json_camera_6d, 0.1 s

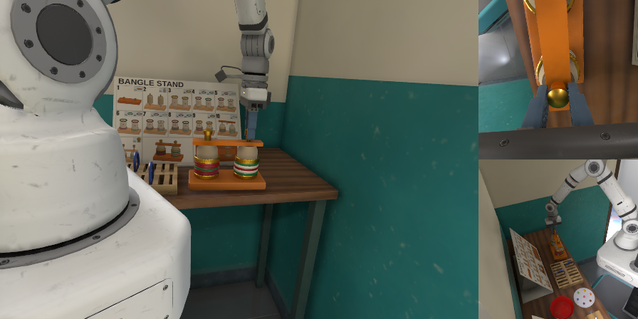R 29 -72 703, -7 95 31, -17 -32 93, 22. Base. Camera 302, 7 -95 -32
{"arm": {"position": [0.029, -0.072, 0.703], "rotation": [-0.984, -0.014, -0.180, -0.166, -0.320, 0.933], "gripper": 0.022}, "base": [0.000, 0.000, 0.000]}

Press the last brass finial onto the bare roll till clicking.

{"arm": {"position": [0.027, -0.067, 0.705], "rotation": [-0.984, -0.012, -0.179, -0.166, -0.320, 0.933], "gripper": 0.012}, "base": [0.000, 0.000, 0.000]}
